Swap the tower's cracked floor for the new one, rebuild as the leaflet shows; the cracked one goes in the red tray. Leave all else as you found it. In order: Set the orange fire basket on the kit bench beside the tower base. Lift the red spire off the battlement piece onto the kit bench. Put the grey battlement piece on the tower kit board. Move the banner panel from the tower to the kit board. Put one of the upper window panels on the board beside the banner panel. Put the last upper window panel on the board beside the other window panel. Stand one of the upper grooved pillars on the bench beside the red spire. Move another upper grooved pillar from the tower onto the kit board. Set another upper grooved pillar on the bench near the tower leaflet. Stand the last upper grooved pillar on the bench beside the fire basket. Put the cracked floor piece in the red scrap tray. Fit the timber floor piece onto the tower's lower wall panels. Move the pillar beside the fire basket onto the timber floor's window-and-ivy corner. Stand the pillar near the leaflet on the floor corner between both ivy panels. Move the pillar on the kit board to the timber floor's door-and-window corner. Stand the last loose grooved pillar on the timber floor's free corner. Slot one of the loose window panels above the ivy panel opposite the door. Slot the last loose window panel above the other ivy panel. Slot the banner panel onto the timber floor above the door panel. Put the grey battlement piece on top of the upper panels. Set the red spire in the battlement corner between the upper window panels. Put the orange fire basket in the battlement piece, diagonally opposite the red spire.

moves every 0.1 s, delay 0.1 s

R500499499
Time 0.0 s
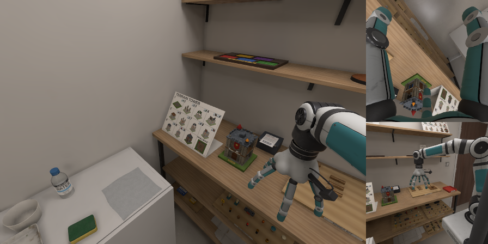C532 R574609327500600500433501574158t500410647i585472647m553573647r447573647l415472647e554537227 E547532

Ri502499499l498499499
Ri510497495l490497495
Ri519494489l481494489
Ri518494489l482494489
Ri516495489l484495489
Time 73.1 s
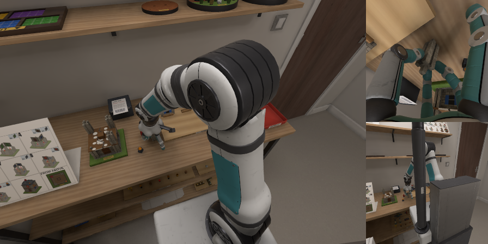C549 R461664373490595530406500466026t500479647i589471645m512517646r488517646l410471644e514535296 E482549

Rt500495500i503499499m503504500r496504500l497499499
R501498499t500493500i513496493m504505500r496505500l488496493
R501491499t500495500i516495490r497504500l485495491
R502484499i515495490l485495490
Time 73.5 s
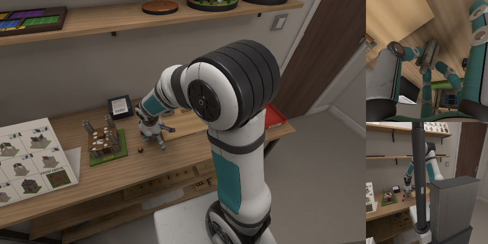C549 R461662373490595529406500466037t500473646i600468640m515521646r485521646l401468639e515534295 E482549

R501481499i511496491l488496491
R501482500i508497494l492498494
R501486500
R501489500i503499497l497499498
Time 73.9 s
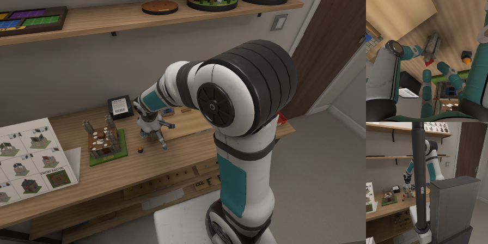C549 R461655373490595530406500466039t500472647i612464630m516522646r484522646l388464630e518533292 E482549

R500491499
R499492498
R497492497
R494490495
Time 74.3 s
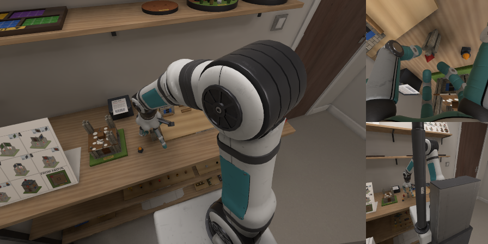C549 R460652372490595530406500466039t500472647i612464629m516522646r484522646l389464631e519532290 E482549

R490487492
R484483488
R476478483500501500500
R469473479
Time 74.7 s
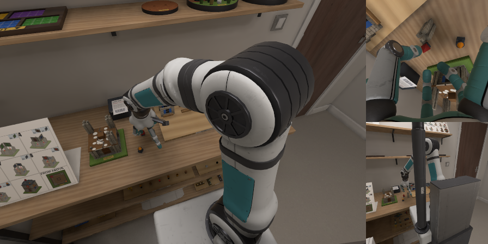C549 R452645367490595530406501467039t500472647i612464629m516522646r484522646l389464631e519532287 E482549

R463469476499501501500
R459468475499501501500
R460473477
R462481482500501500500
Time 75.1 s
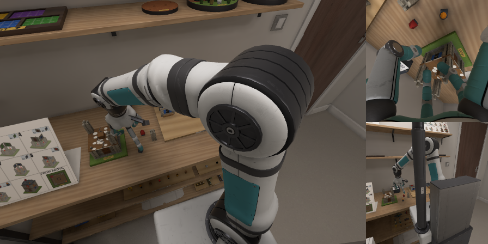C549 R435633357490595530405500468039t500472647i612464629m516522646r484522646l389464631e517532284 E482549

R467490488
R472498493
R479505497
R486508500
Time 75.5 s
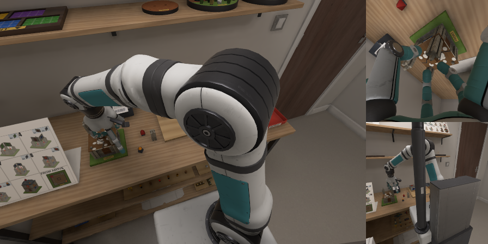C549 R423631354491595530405500469039t500472647i612464629m516522646r484522646l389464631e510534287 E482549

R493506500500501501500
hold
R502499499500500500500
hold
hold
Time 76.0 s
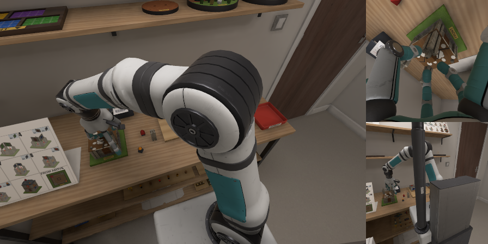C549 R421633354491595530405500470039t500472647i612464629m516522646r484522646l389464631e508535288 E482549

R501507500
R501515500
R501519501500499500500
R502517500t500502500m499499500r500499500
